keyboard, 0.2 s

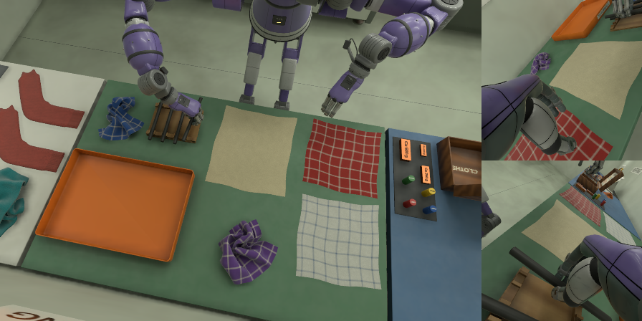R -166 908 551, -1 100 0, 98 1 -21, 8, tips 16 33 124, 21 57 125, 4 56 125, -12 56 122. L 335 808 547, 1 100 0, 65 0 76, 45, tips 15 -17 124, 21 -77 126, 4 -77 125, -12 -78 122. Base. Camera 971, 2 93 38, 100 -2 0

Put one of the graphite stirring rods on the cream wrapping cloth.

R> d11 r7 s1 e4 x8 L> x1
